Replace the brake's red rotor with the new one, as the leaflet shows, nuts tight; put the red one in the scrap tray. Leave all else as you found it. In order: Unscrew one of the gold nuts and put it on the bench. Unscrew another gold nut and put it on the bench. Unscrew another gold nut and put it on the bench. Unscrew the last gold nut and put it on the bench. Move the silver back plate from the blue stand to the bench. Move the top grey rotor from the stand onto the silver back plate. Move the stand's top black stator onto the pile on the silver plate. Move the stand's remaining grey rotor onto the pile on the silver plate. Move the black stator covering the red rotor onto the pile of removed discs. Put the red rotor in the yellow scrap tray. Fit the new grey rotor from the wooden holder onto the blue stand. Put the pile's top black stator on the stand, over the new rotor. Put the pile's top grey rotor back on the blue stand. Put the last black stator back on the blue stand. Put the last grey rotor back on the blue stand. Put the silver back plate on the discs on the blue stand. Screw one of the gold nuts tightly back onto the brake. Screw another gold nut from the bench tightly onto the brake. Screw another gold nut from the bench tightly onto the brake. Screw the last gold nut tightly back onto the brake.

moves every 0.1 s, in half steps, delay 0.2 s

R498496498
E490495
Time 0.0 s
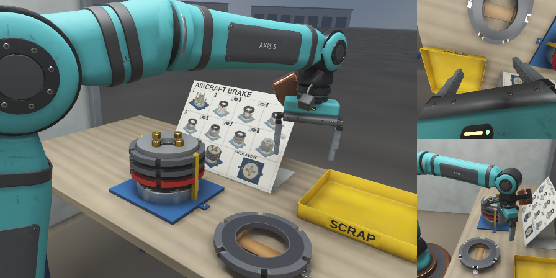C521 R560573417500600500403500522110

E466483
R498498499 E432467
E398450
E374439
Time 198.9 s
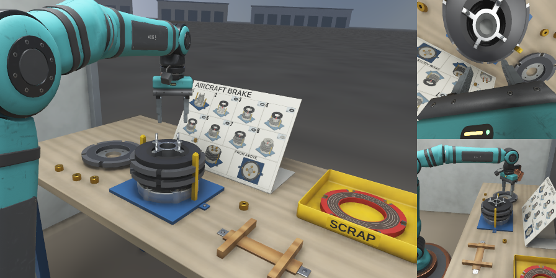C521 R478575479500600500401500487064

R415534592
R417542590
R420556586
R425566581
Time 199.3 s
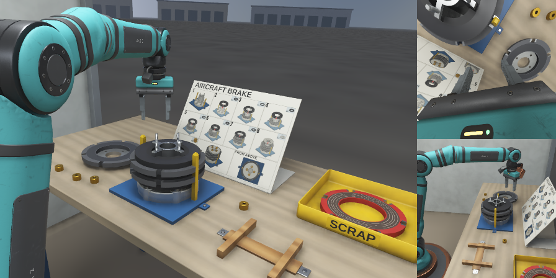C521 R463579496500600500401500487064

R434582570
R446594559
R458606543
R472608529
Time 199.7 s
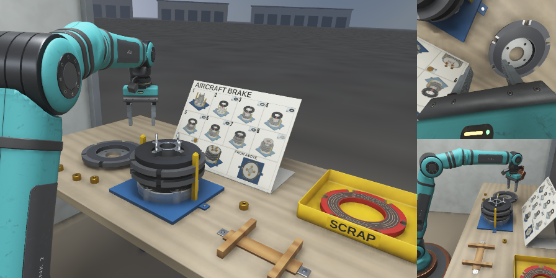C521 R449590510500600500401500487064

R484590514
R493562505
R500530500
hold
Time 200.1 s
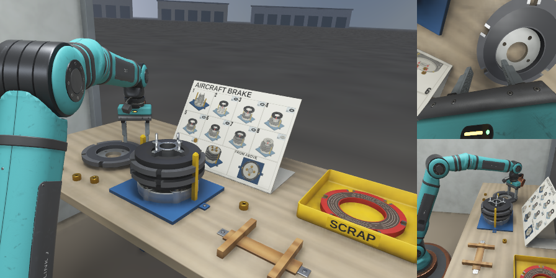C521 R443609517500600499401500487064

R502500498
hold
R500498498
R500500498
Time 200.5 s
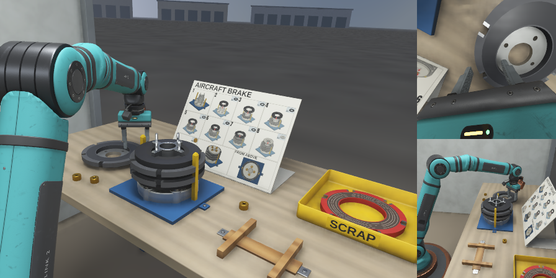C521 R443613517500600500401500487064

R500508498
R500518498
R500526498
R500526498
R500516498
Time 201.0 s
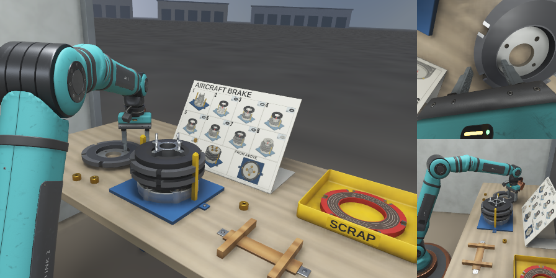C521 R443615517500600500401500487064

R500506498
hold
hold
R500498498500500500460
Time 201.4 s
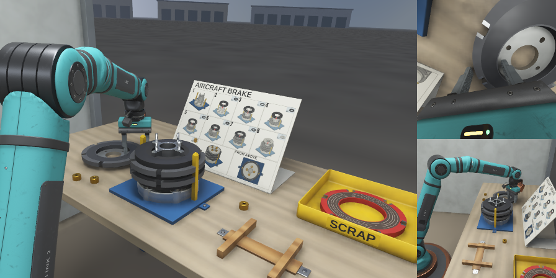C521 R443618517500600500401500487064

R500498498500500500460
R500498498500500500460
R500496498500500500490
R502490498500500500490
R502480498500500500490
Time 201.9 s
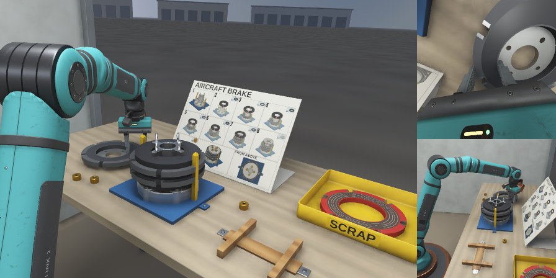C521 R443618517500600500401500487048

R502454498
R500424498
R503392494
R508368489
R515356482
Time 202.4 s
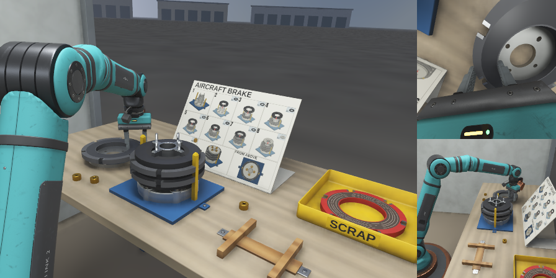C521 R443613517502600500401502487048

R524354475
R538368461
R554384445
R571412425
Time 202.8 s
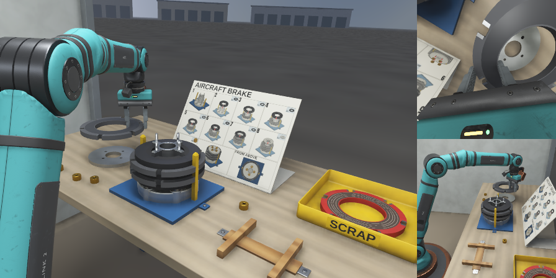C521 R445594515501600500401501487048

R585442409
R592472400
R597488398
R599492396
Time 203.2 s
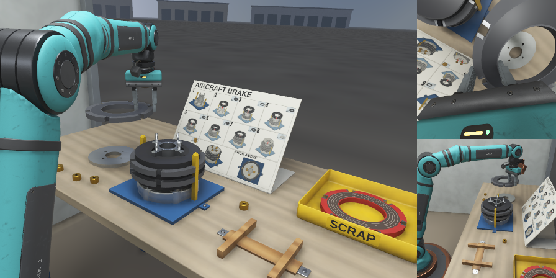C521 R456575504501600500401501486048

R599494396
R599494396
R597496396
R597496398
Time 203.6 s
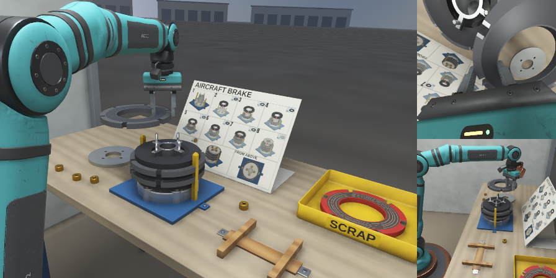C521 R474574486502600500401502486048

R594498400
R580504414
R555512439
R529516466
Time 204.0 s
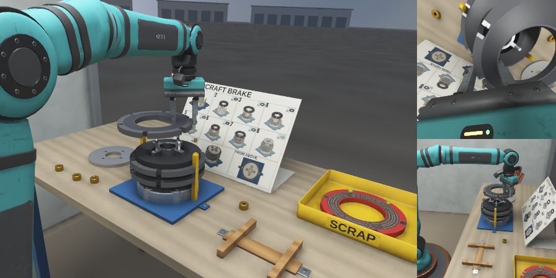C521 R491574469501600500401501486048

R510510485
hold
hold
hold
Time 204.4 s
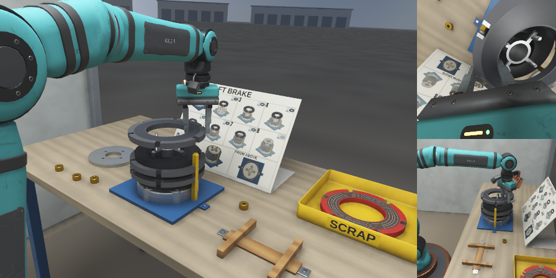C521 R498577461502600500401502487048

R498494498499500506500
R498496498
R498504498
R496514497
R496524497
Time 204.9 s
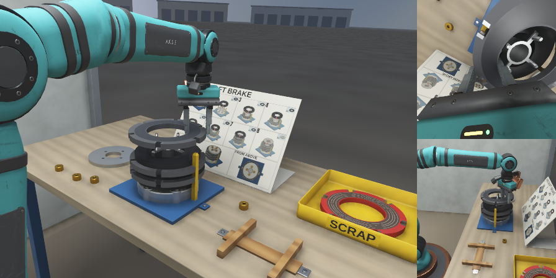C521 R499577461501600500401501487048

R498530498
R498532498
R498532498
R496528497
